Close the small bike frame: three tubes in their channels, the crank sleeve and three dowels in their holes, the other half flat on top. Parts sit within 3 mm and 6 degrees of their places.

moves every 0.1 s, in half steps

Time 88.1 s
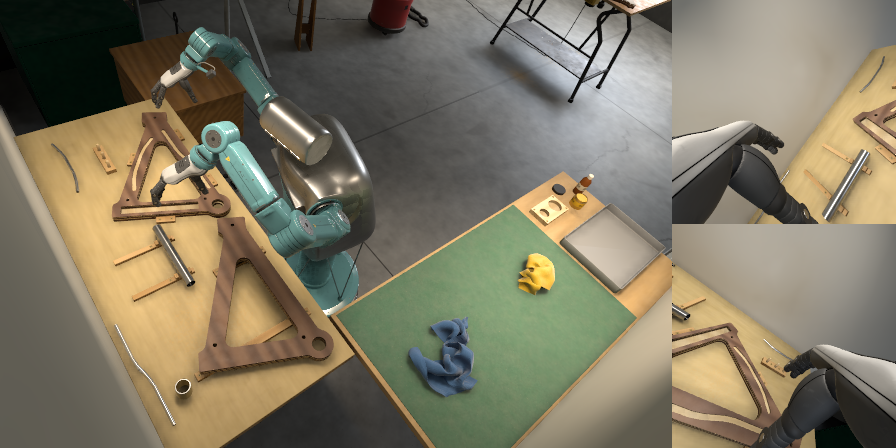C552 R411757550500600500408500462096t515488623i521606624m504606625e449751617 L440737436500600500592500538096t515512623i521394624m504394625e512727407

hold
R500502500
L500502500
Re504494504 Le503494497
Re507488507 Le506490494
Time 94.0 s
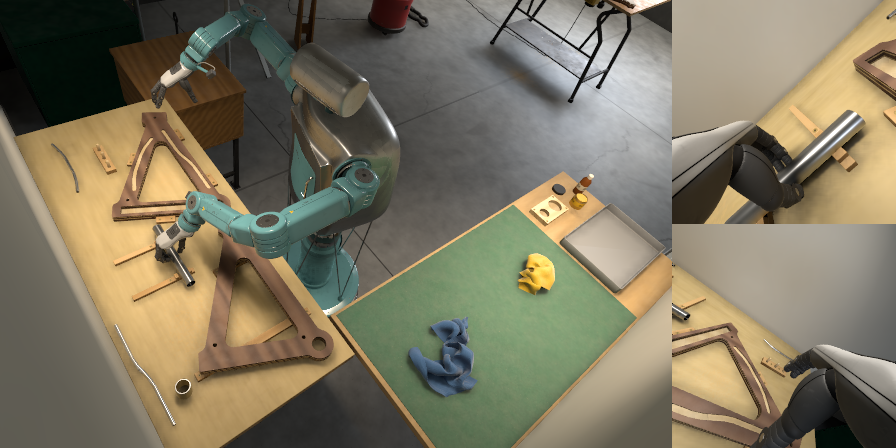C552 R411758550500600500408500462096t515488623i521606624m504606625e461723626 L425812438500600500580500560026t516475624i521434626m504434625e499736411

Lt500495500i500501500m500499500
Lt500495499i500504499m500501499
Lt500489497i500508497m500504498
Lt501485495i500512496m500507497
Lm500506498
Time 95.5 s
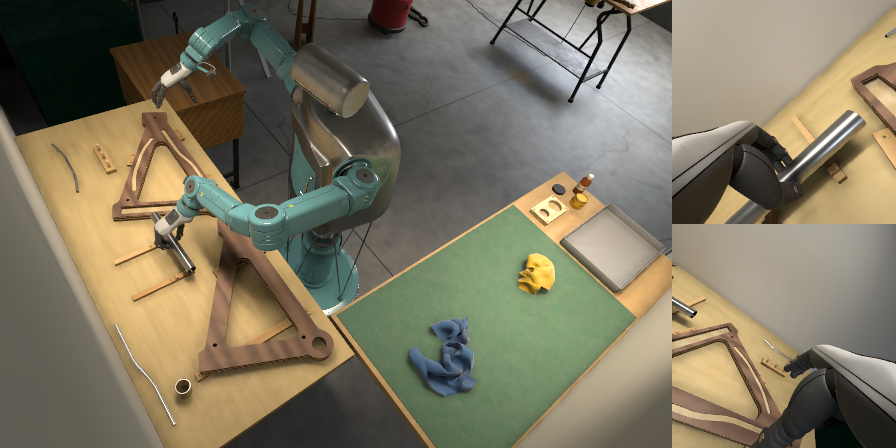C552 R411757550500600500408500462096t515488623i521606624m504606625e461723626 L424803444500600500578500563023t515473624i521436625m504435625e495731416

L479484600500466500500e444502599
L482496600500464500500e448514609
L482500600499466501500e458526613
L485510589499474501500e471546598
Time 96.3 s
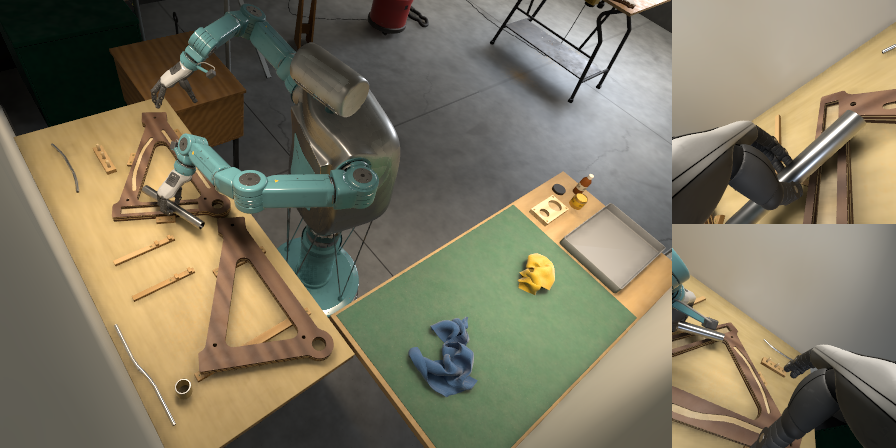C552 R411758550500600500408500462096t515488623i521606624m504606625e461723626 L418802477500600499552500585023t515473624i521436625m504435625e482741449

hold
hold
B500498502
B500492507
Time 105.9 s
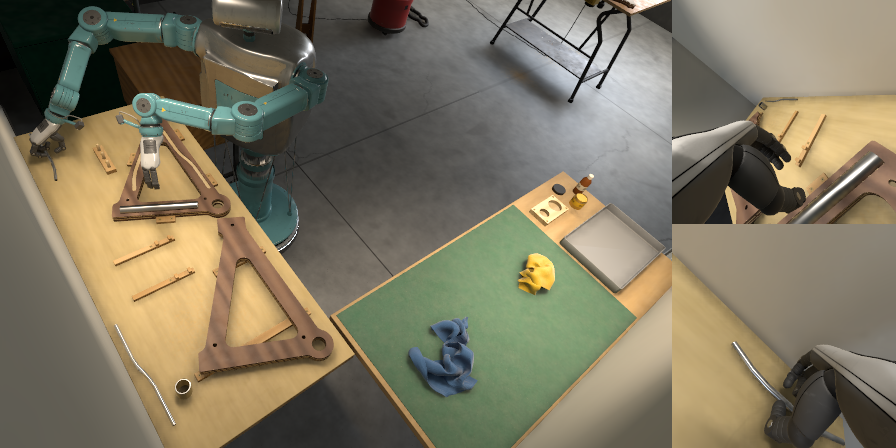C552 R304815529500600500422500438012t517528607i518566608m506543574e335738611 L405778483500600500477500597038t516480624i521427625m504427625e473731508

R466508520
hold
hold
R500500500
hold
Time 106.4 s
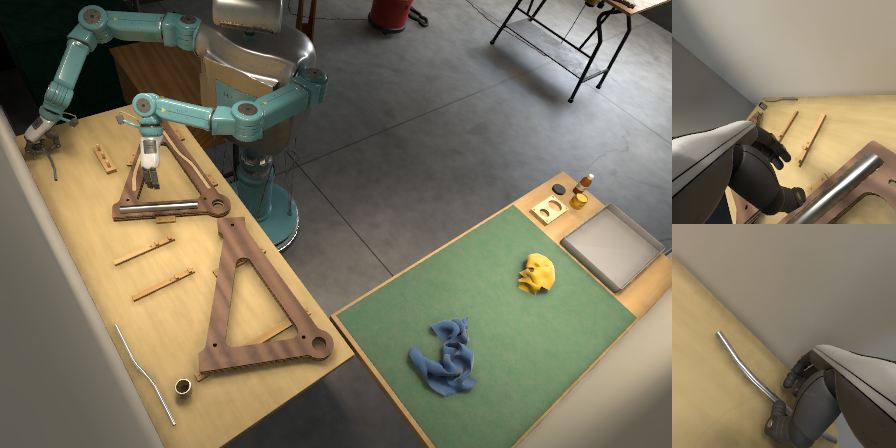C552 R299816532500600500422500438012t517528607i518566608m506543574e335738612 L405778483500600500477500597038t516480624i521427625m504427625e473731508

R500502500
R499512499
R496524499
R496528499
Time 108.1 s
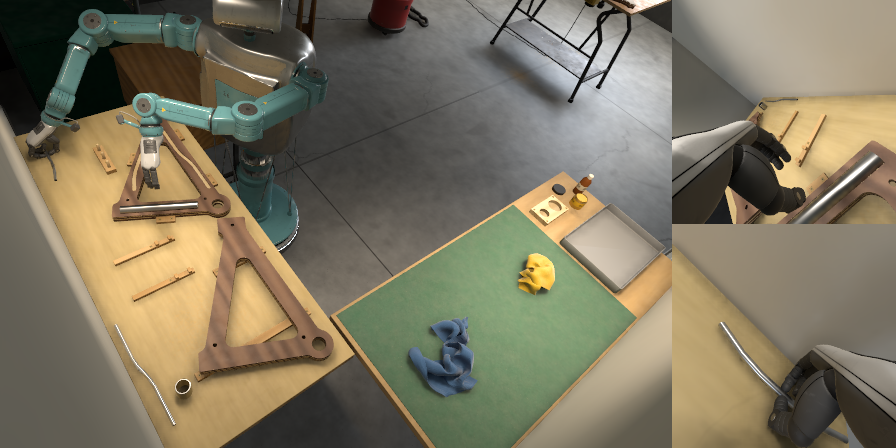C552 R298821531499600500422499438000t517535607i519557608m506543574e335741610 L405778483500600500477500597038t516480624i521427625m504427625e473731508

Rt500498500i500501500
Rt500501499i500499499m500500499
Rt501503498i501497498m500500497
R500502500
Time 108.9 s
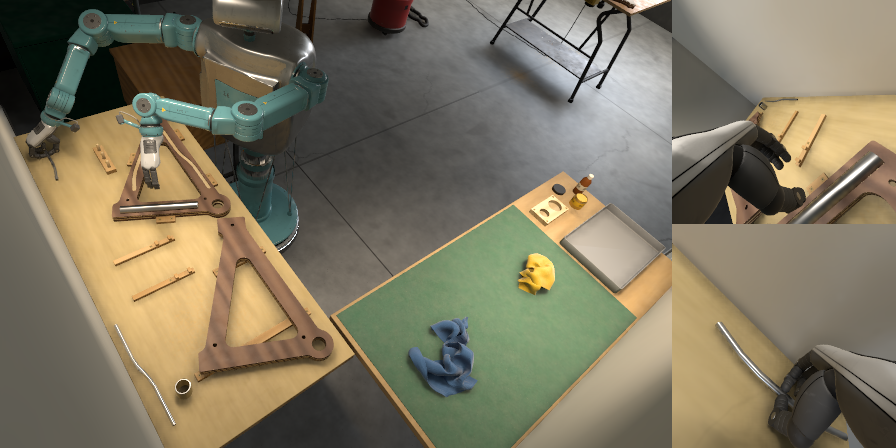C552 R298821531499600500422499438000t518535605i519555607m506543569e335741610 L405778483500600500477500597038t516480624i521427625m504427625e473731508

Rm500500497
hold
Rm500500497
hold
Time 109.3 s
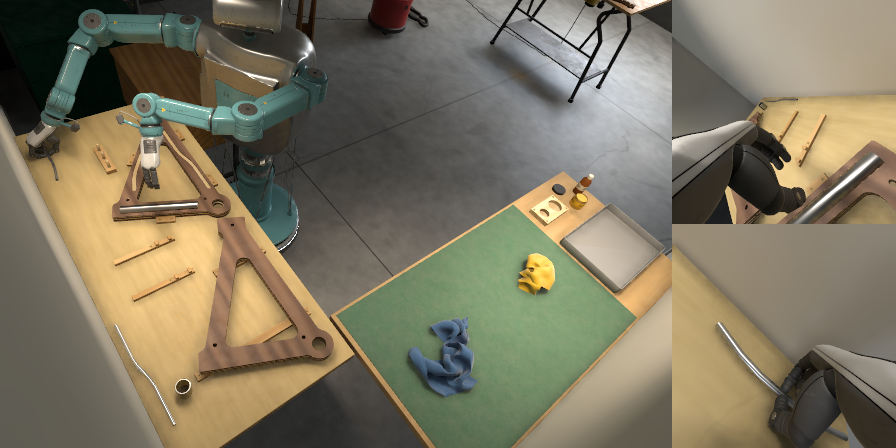C552 R299821531499600500422499438000t517535606i519555607m507544565e335741610 L405778483500600500477500597038t516480624i521427625m504427625e473731508

hold
R501474501m500501498
R504442501
R521418499499496499500
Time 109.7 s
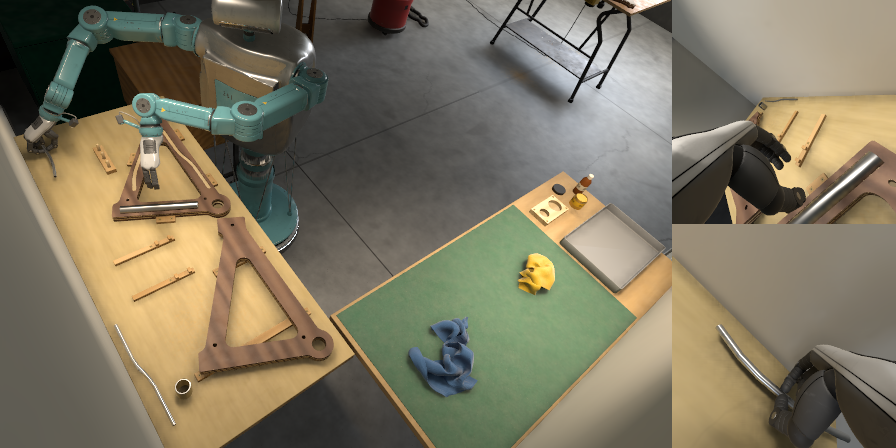C552 R299814531499600500422500437000t518536606i519555608m507544563e335739612 L405778483501600500477500597038t516480624i521427625m504427625e473731508

R540418500500490500500
R549438498500472500500
R551462497500454500500
R552482498500444500500
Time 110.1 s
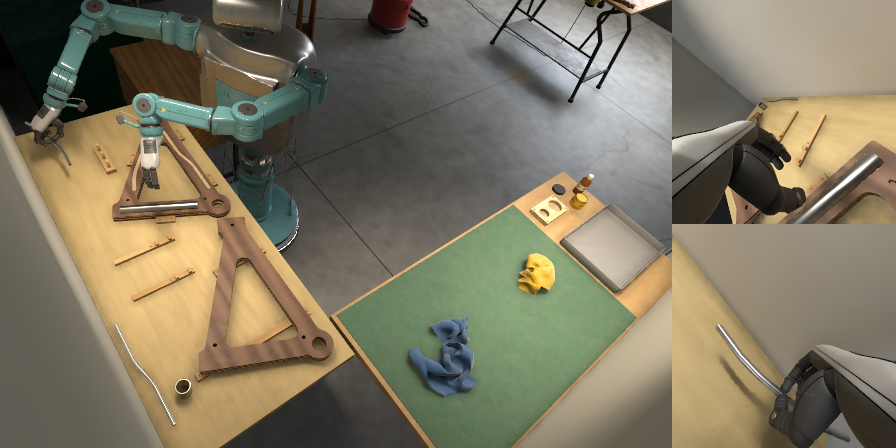C552 R309802531499600500439499421000t518536606i519555608m507545563e335736620 L405778483500600500477500597038t516480624i521427625m504427625e473731508

R552490498500442500500i501495498
R555496498500442497500
R557498497500442497500
R555500498500442500500
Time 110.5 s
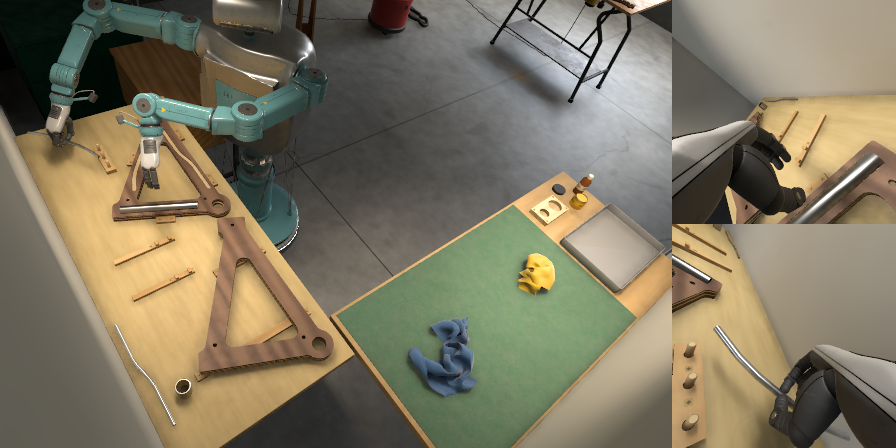C552 R321801531500600500476499403000t518536606i519555608m507545563e335736624 L405778483500600500477500597038t516480624i521427625m504427625e473731508

R555500498500442500500e500494503
R555500498500442500500
R555500498500442500500
R555500498501442499500
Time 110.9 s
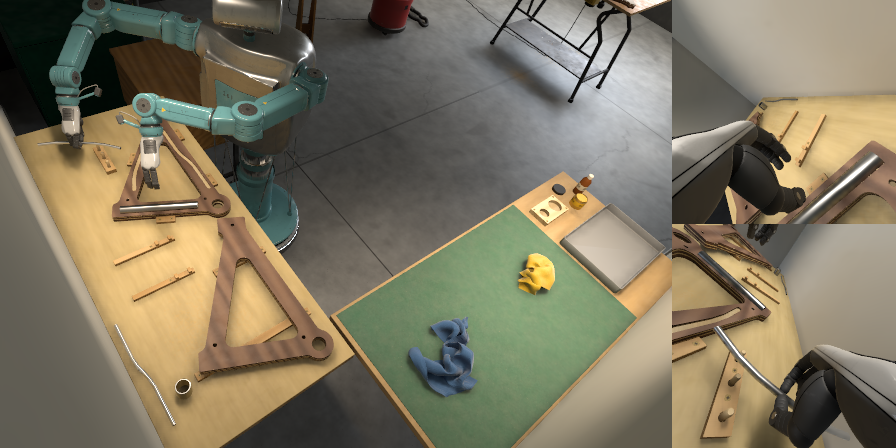C552 R333802531500600499517499402000t518536606i519555608m507545563e335736623 L405778483501600500477500597038t516480624i521427625m504427625e473731508

R555500498501442499500
R555500498500442500500
R557500500500442500500
R557500500500444500500
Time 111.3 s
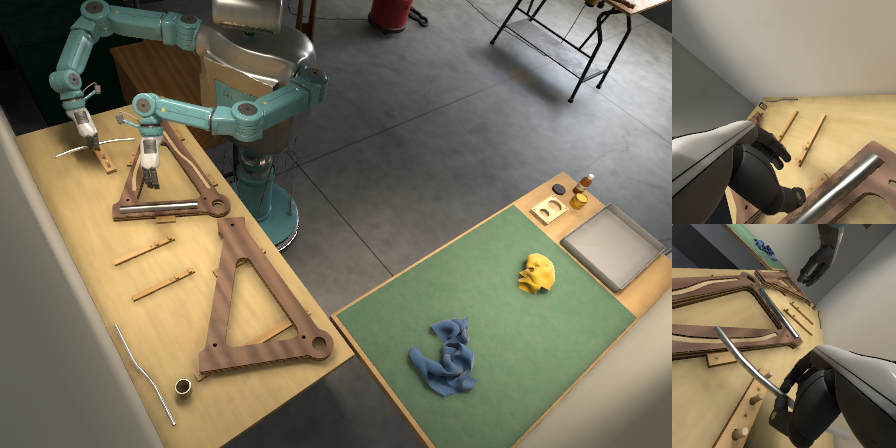C552 R344801531500600499556500417000t518536606i519555608m507545563e335737619 L405778483501600500477500597038t516480624i521427625m504427625e473731508

R555500498500444500500e500498463
R555502498500442500500e500498455
R554500497500442500500
R555502498501442499500
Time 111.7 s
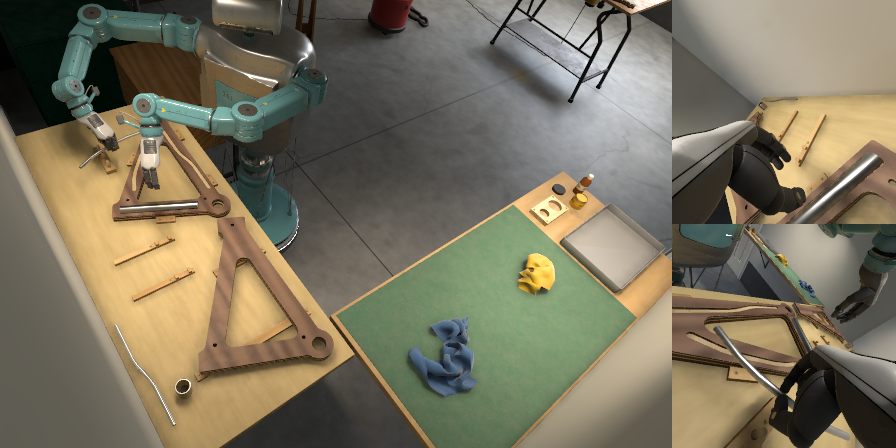C552 R356801530500600499584500446000t518536606i519555608m507545563e335737611 L405778483501600500477500597038t516480624i521427625m504427625e473732507

R555500498501444499500
R557504500500444500500i501495497
R555506498500444500500
R559514497500450500500e513502445
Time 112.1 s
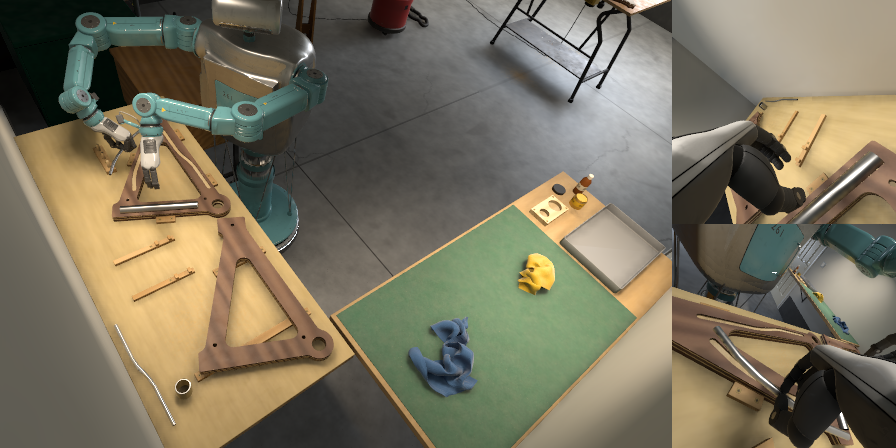C552 R366802530500600500598500479000t518536606i519555608m507545563e336738600 L405778483501600500477500597038t516480624i521427625m504427625e473732507

R559524497500460500500
R547540498500476500500
R527552501
R510536501
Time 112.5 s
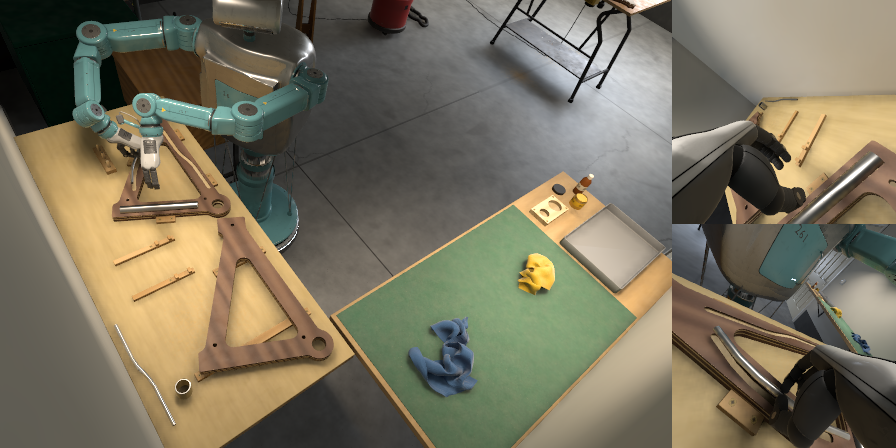C552 R376811530500600500600500499000t518536606i519555608m507545563e339741593 L405778483501600500477500597038t516480624i521427625m504427625e473731508

R503514500
hold
hold
hold
R500514500501500501500
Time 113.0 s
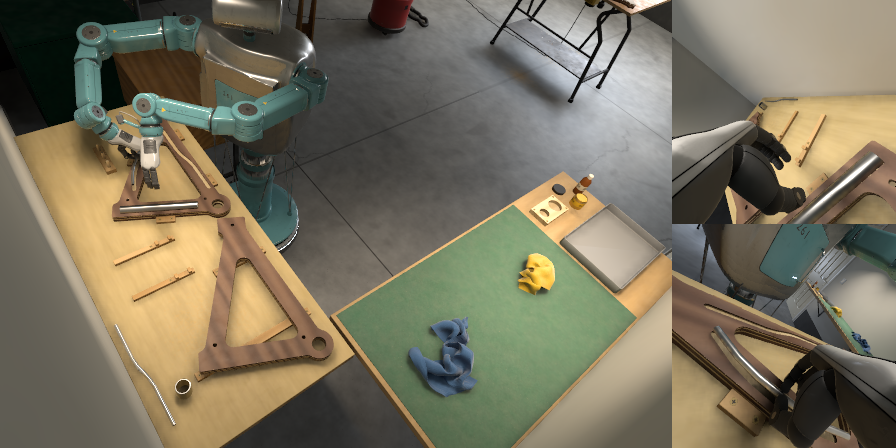C552 R376812530500600500600500498000t518536606i519555608m507545563e339742592 L405778483500600500477500597038t516480624i521427625m504427625e473731508

R501528499504502501500
R503524497
hold
hold
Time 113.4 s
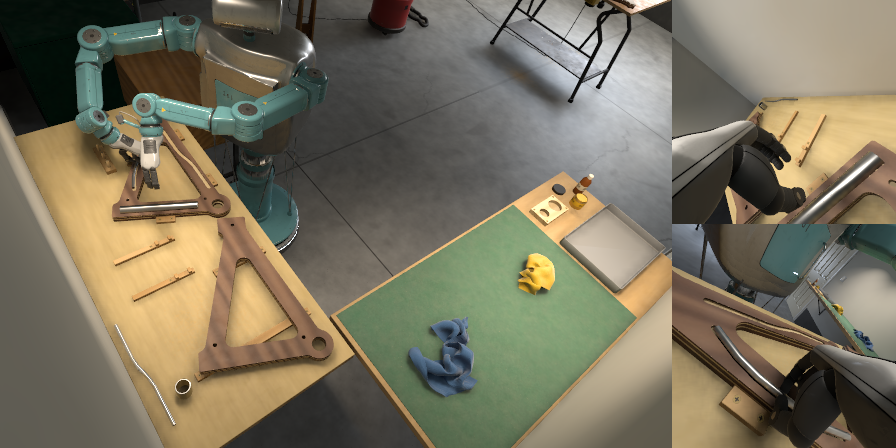C552 R376815530500600502600500498000t518535606i519555608m507545563e339743591 L405778483500600500477500597038t516480624i521427625m504427625e473731508

Rt501503499i501496497
Rt500501500i500499499
Rt500499500i500501500
Rt500499500
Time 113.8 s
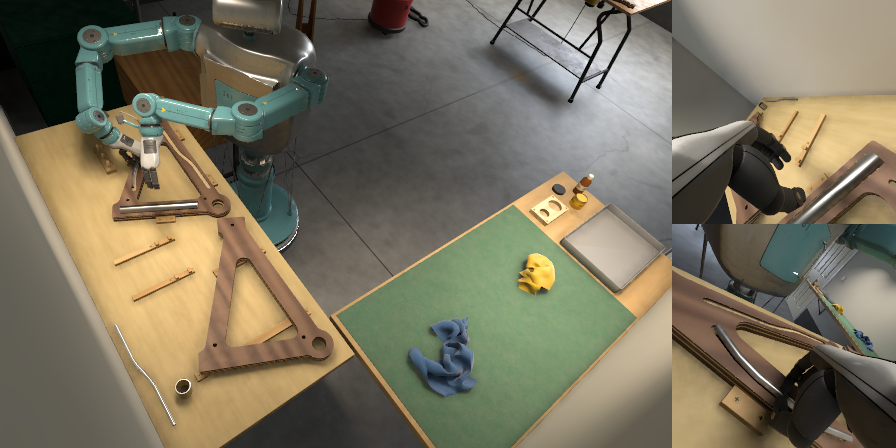C552 R376815530500600502600500498000t518535606i519555607m507545563e339743591 L405778483500600500477500597038t516480624i521427625m504427625e473731508

Rt500498500i500502500
Rt500497500i500503501
Rt500494500i499509501m500500502
Ri498511500m500499506
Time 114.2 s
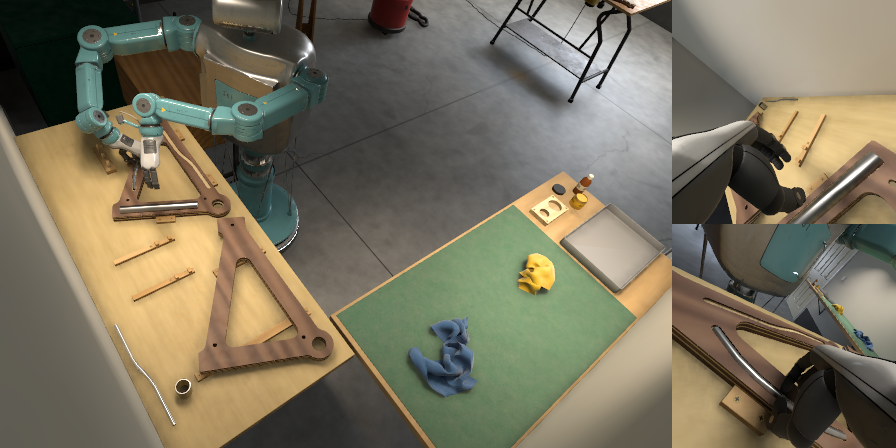C552 R376815530500600502600500498005t518531606i519558607m507545563e339743591 L405778483500600500477500597038t516480624i521427625m504427625e473731508

Rt500498500i498511500m500498507
Ri498507500m500499507
Rt500501500m500500505
Rt500501500i500499500m500501504
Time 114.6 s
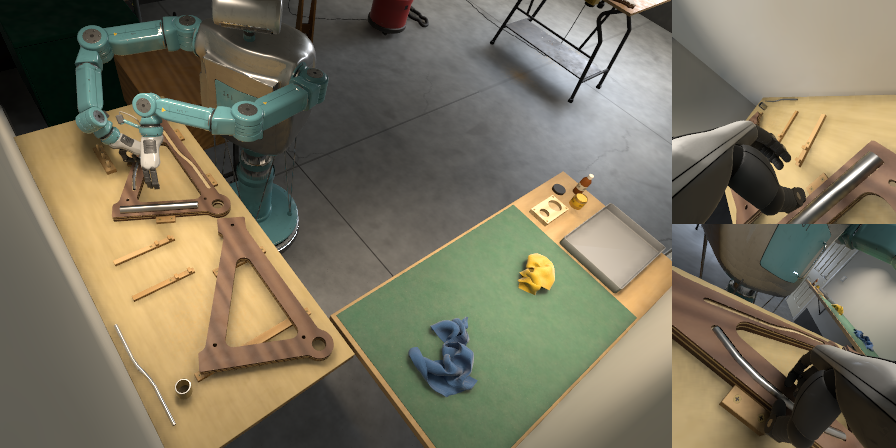C552 R376815530500600502600500498012t518529606i517568607m507543572e339743591 L405778483500600500477500597038t516480624i521427625m504427625e473731508

Rt500503499i501495499m500501500
Rt500504499i501494499m500500497
hold
Rm500500497
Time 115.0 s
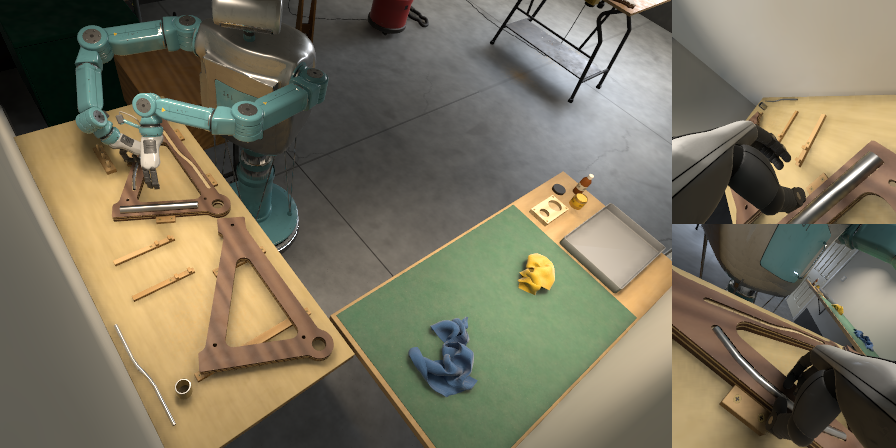C552 R376815530500600502600500498006t518532605i518563606m507543571e339743591 L405778483500600500477500597038t516480624i521427625m504427625e473731508

R499486499t499490502i499509502m500500504 L516500496
R493458496t499484503i498514502 L542500489501504501500
R484444487500508500500t498484505i497518507e496472507 L573500480501506501500
R476452476500520500500t497484511i498518514e497474506 L595500476500508500500e600486445
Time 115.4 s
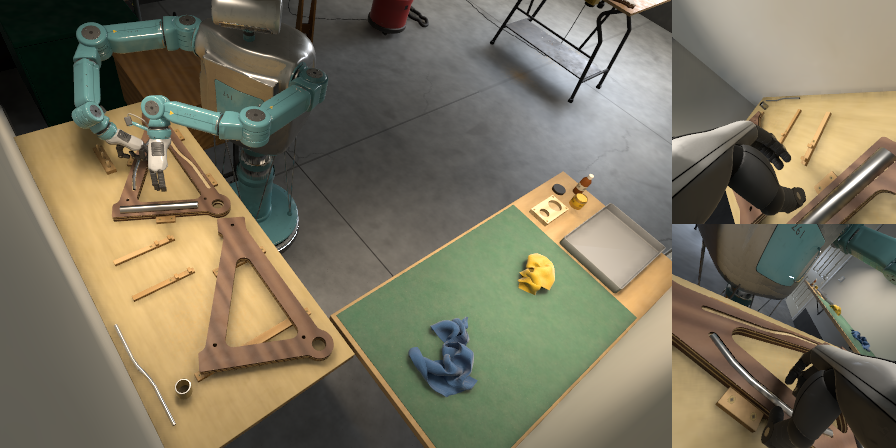C552 R375809528500600501600500496026t517519609i516576610m507543574e339740592 L413778481500600500480500598038t516480624i521427625m504427625e481732501

R470470473500534500500t498485515i499512515e496484513 L605500474500510500500e609474450
R472484475500546500500t501489512e492490523 L606500473500510500500e616482460
R476490479499554499500i500502504e490492530 L607500474501510499500e616492469
R477494480499556499500 L609500473501510499500e615498479
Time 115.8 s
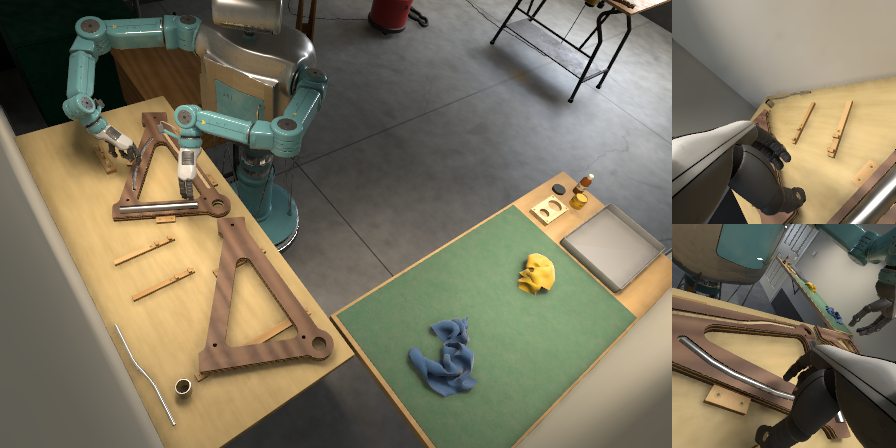C552 R369804523501600501594500466047t516504624i515589625m507543574e338738595 L435778475499600499487500599038t516480624i521427625m504427625e505728493

R476496482500556500500t500499501 L609500473501510499500e619498488
R479498482500554500500 L606500473500510500500
R479498482500554500500t498499500 L606500473500510500500
R477498480499554501500t499500500 L607500474501510499500
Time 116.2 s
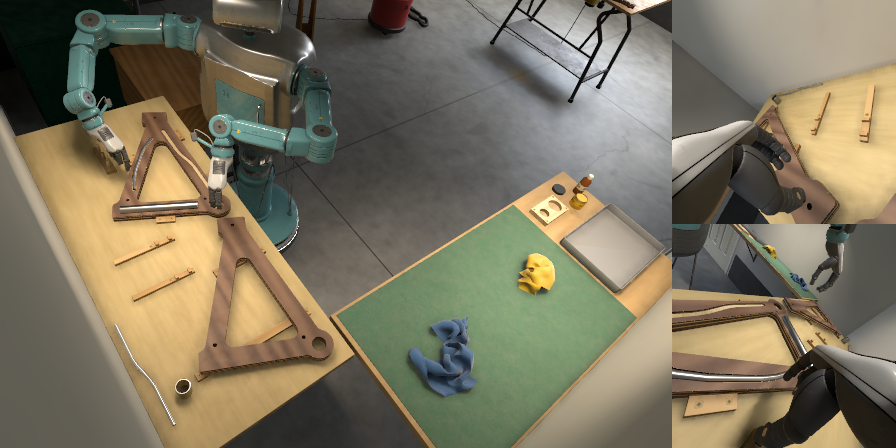C552 R365804520501600501577500436049t516503625i515590625m507543574e336736601 L455778470499600499493501600038t516480624i521427625m504427625e530729492

R477500480499556501500 L609500473501510499500
R479498482500556500500 L607500471500510500500
R479498482499556499500 L607500471500510500500
R477500480499556499500e501474499 L607500474500510500500
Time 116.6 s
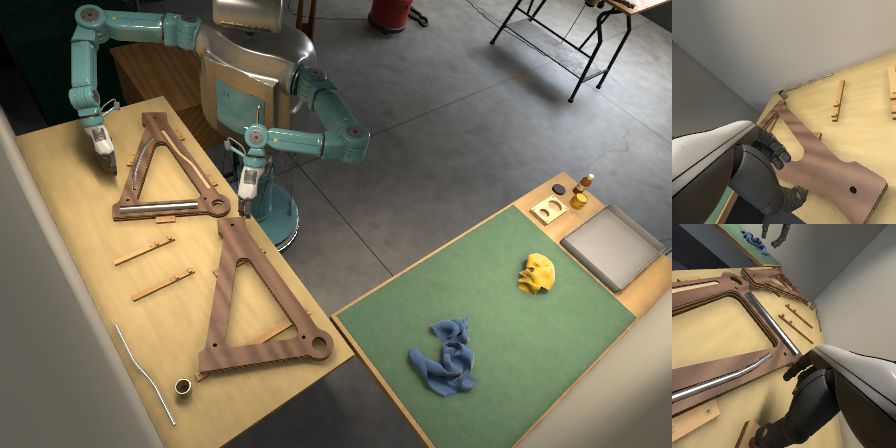C552 R360803515501600500541500409049t515503625i515590625m507543574e336733603 L480778464499600500502500600038t516480624i521427625m504427625e554731499

R477500480500554500500 L607500474501510499500
R480500480501554501500 L607500471501510499500
R479500482500556500500 L607500471500510500500
R477502480500558500500 L609500473500510500500
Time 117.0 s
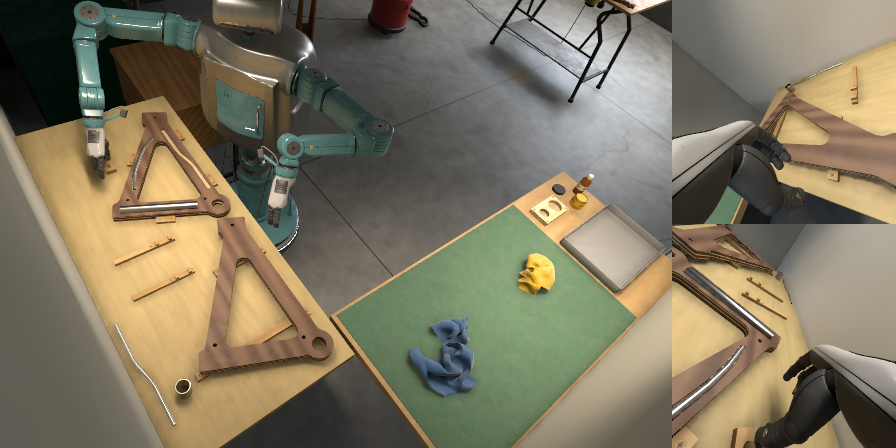C552 R355803511501600500503500400049t515503625i515590625m507543574e337729601 L503778459499600500509500600038t516480624i521427625m504427625e573734513

R476500479500556500500 L602500474500510500500
R477500477500556500500 L590500477500508500500
R476498479499556501500 L565500483499506499500
R477500480500556500500e510502465 L531500491
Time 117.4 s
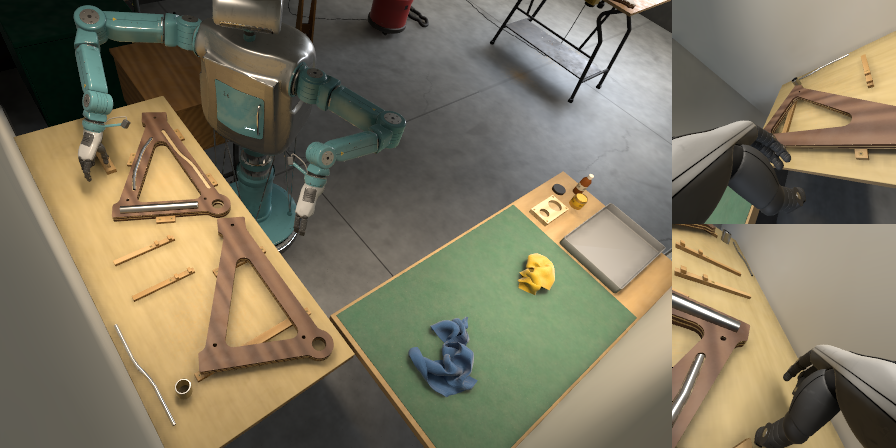C552 R351803507501600500468500405049t515503625i515590625m507543574e338730596 L520778455499600500515500599038t516480624i521427625m504427625e583735524

R477500480500556500500e514494458
R479502479500556500500
R479500482500556500500
R479502482500556500500
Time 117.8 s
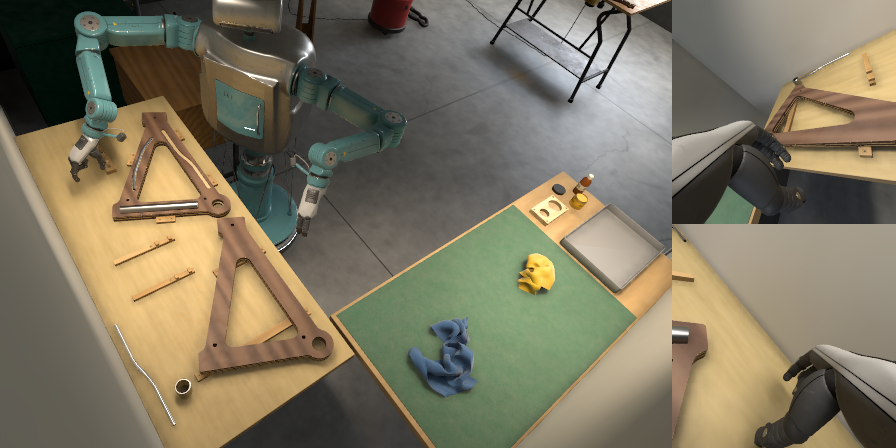C552 R346803503501600499434500425049t515503625i515590625m507543574e341730587 L522778454500600500516500599038t516480624i521427625m504427625e583735525

R477502480500556500500
R479504479501554501500
R476512479501544501500
R470526473500528500500e525514458
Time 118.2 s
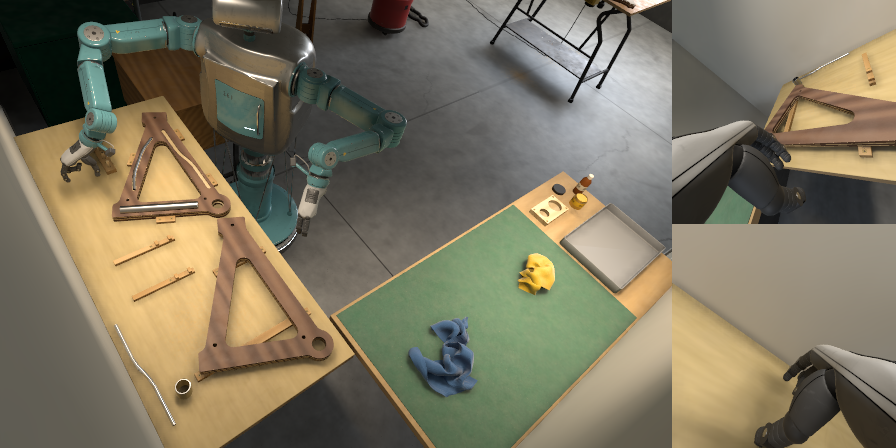C552 R342804499501600500410500456049t515503625i515590625m507543574e346732576 L522778454500600500516500599038t516480624i521427625m504427625e583735525

R473528476500512500500
R486514486
hold
R499498501499500501500
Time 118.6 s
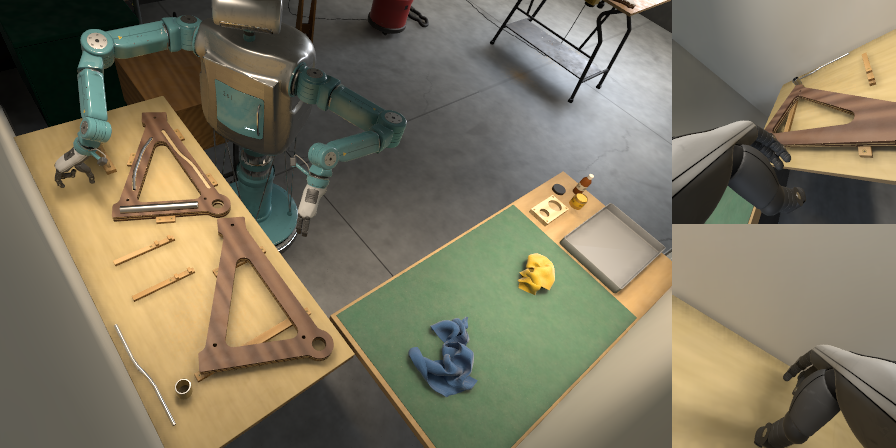C552 R338808495501600500407501464049t515503625i515590625m507543574e349734572 L522778454500600500516500599038t516480624i521427625m504427625e583735524

R499500501
hold
B500501500
B503504501
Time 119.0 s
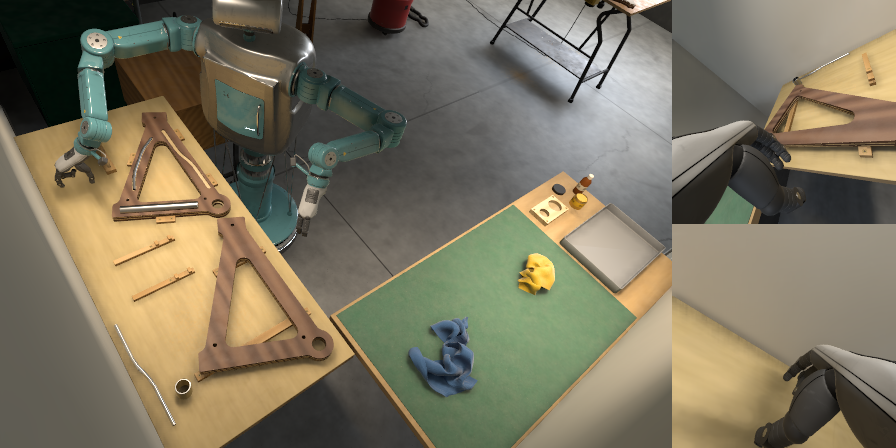C552 R338808495500600499407500464049t515503625i515590625m507543574e349734573 L522778454500600500516500599038t516480624i521427625m504427625e583735524

B507509504
L501502499 B513516507
B518524509
B523530512
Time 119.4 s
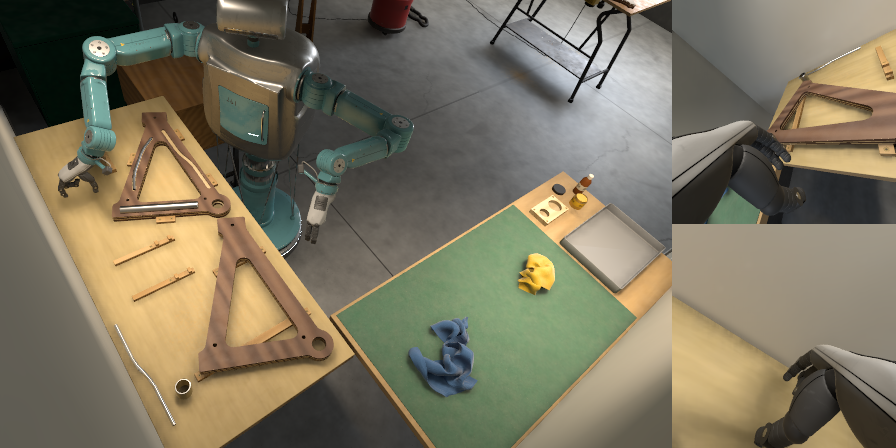C552 R345808483500600499407500462049t515503625i515590625m507543574e353734563 L530777446500600500513500599038t516480624i521427625m504427625e588735519

B527535514
B531540516
B534545518
B537549520
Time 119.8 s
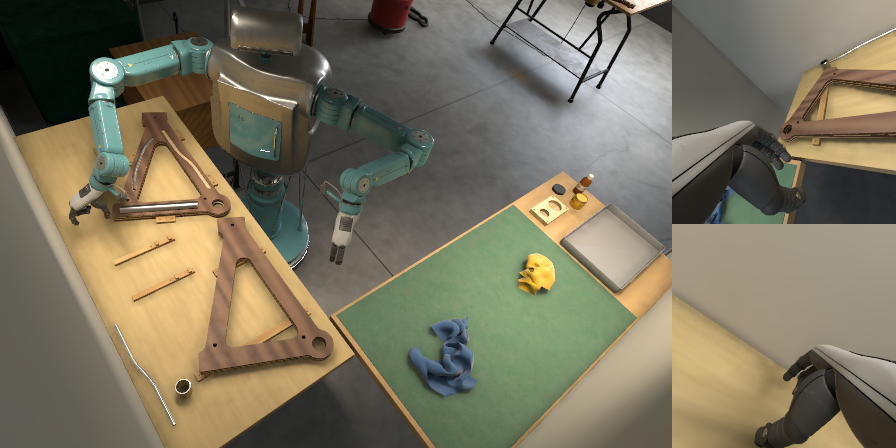C552 R363808457500600499410500457049t515503625i515590625m507543574e366734538 L550778429500600500508500600038t516480624i521427625m504427625e603735506

B539552521
B541554522
B542556522
B542556522
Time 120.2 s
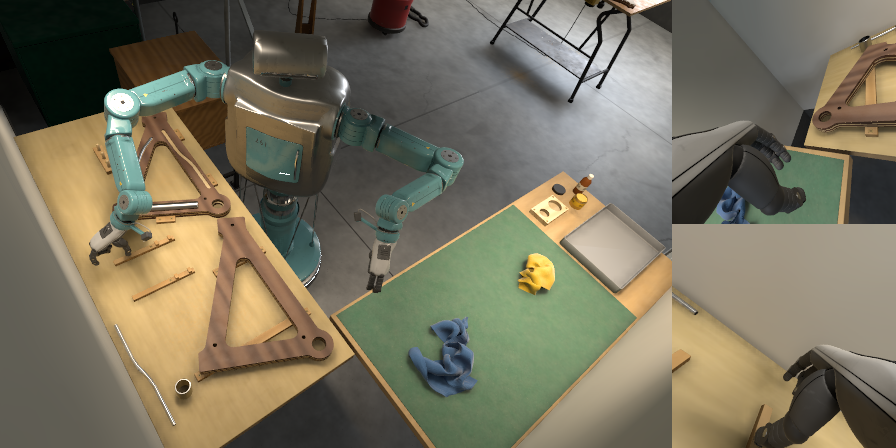C552 R388808424500600499413500451049t515503625i515590625m507543574e385734506 L576778409500600500502500600038t516480624i521427625m504427625e624735489

B542556522
B541554522
B539552521
B537549520
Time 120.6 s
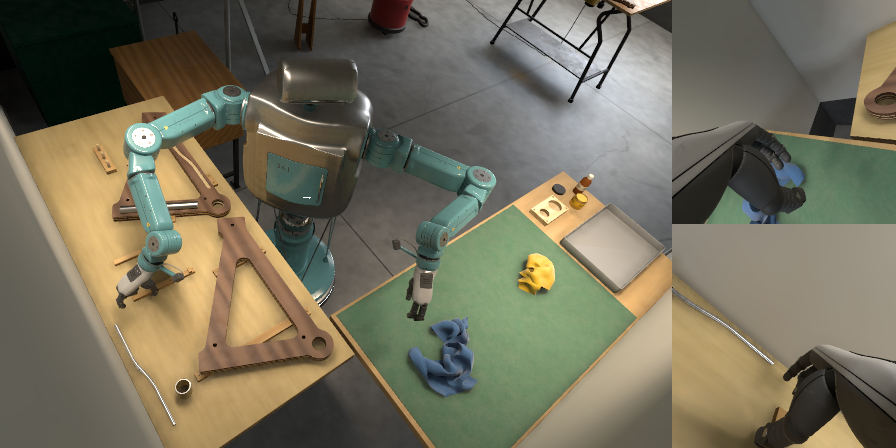C552 R414808393500600500416500446049t515503625i515590625m507543574e407734474 L604778390500600500495500600038t516480624i521427625m504427625e646735474

B534545518
B531540516
B527535514
B523530512
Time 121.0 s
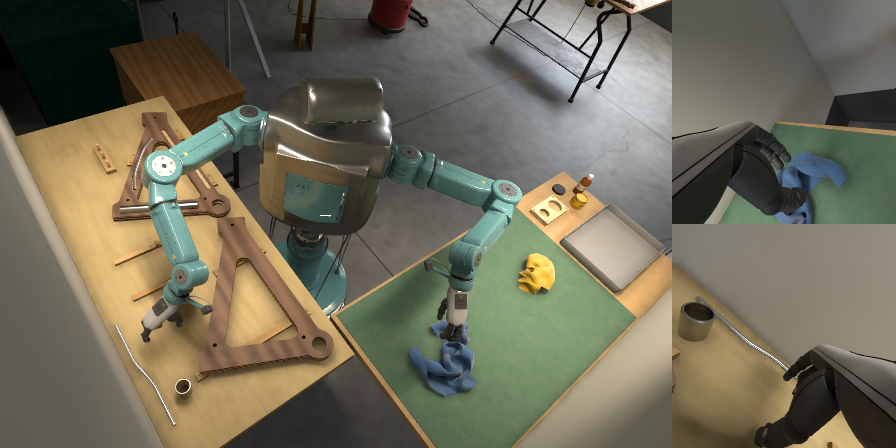C552 R433808373500600500418500442049t515503625i515590625m507543574e424734451 L622778379500600500491500600038t516480624i521427625m504427625e663735463

B518524510
B513517507
B508510504
L497498503500500500500
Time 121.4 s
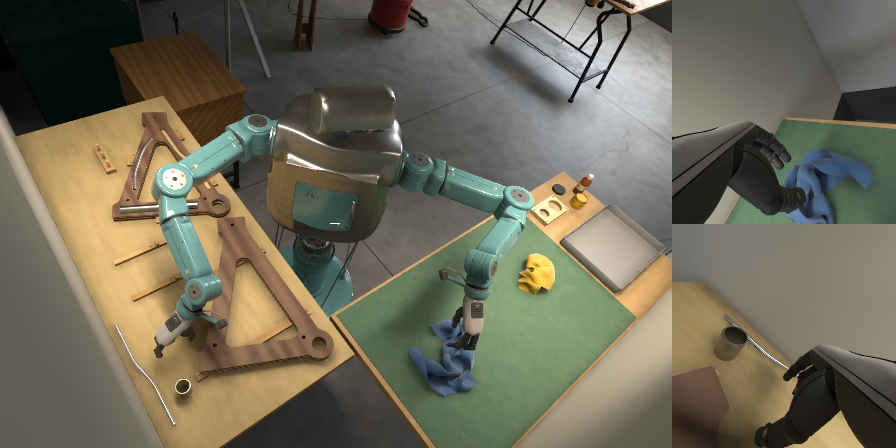C552 R443808364500600500420500440049t515503625i515590625m507543574e433734441 L632778373500600500488500599038t516480624i521427625m504427625e672735458

hold
hold
hold
hold
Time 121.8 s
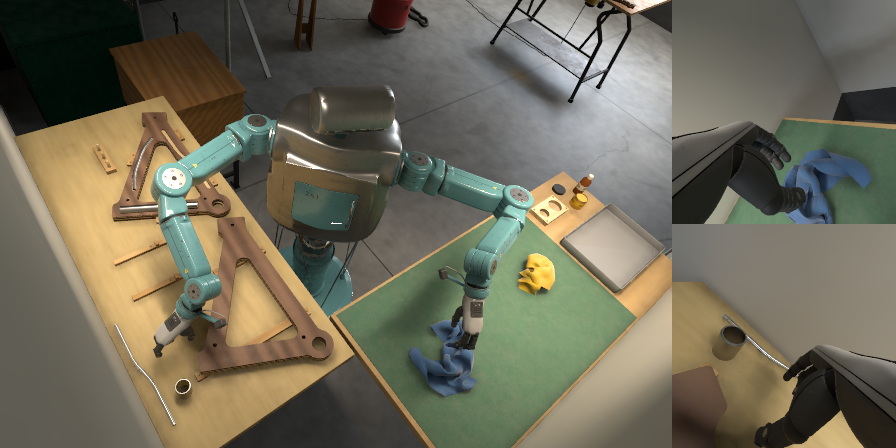C552 R443808364500600499420500440049t515503625i515590625m507543574e433734441 L632778374500600500488500599038t516480624i521427625m504427625e671735458

R487504487
R472510475
R463514466
R460514463
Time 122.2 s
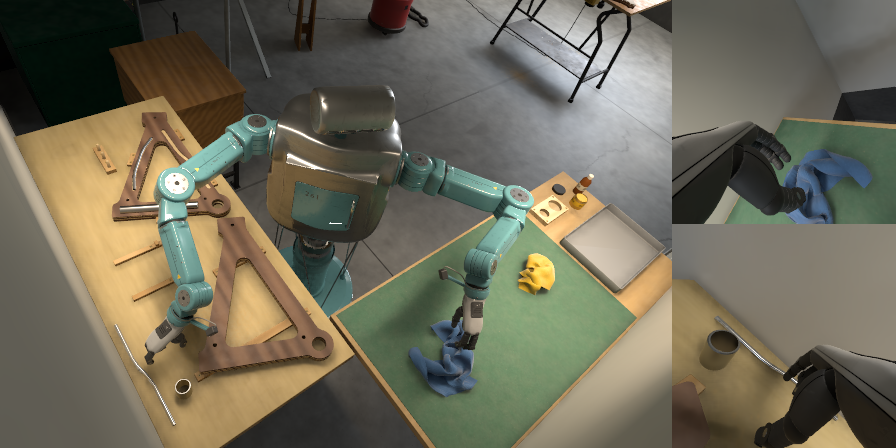C552 R437810359501600500420500440049t515503625i515590625m507543574e434737440 L632778374500600500488500599038t516480624i521427625m504427625e672735458

R460516463501498501500
R463520466
R474528475
R487532487
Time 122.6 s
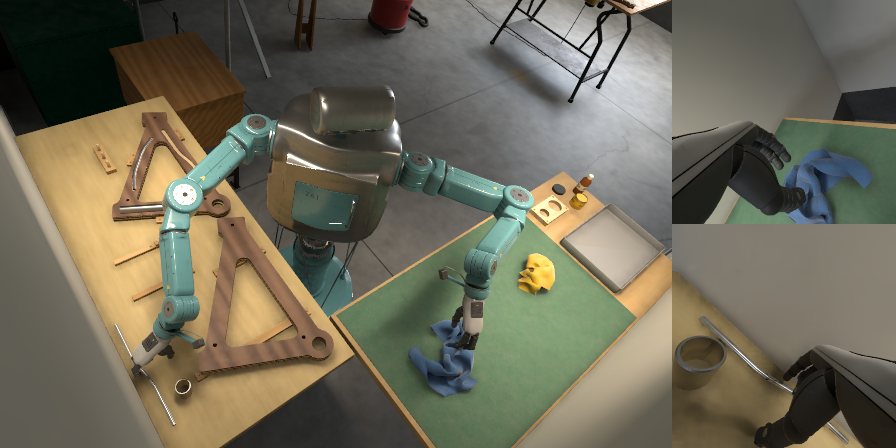C552 R431815353500600501420501440049t515503625i515590625m507543574e440742436 L632778374500600500488500599038t516480624i521427625m504427625e672735458

R501522501
R516506510
R521502516
R521502516
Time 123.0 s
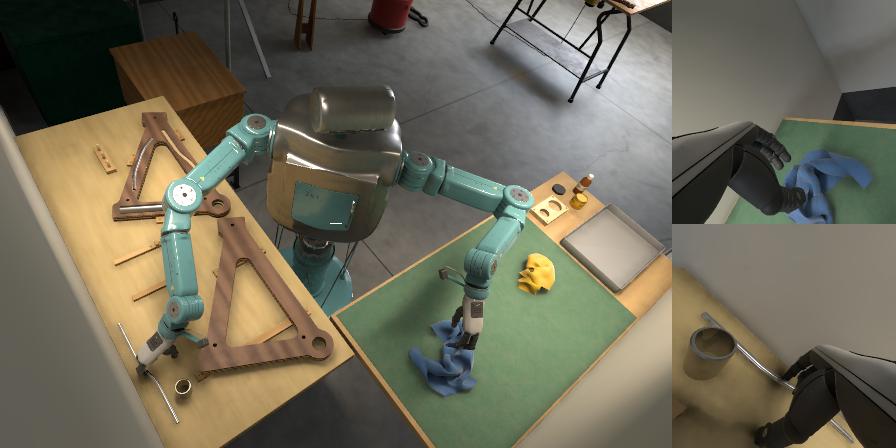C552 R434817354500600500420500440049t515504625i515590625m507543574e439743437 L632778374500600500488500599038t516480624i521427625m504427625e672735458

R520502517i501500500e492484506
R518502516e493488504
R513502510
Rt500499499
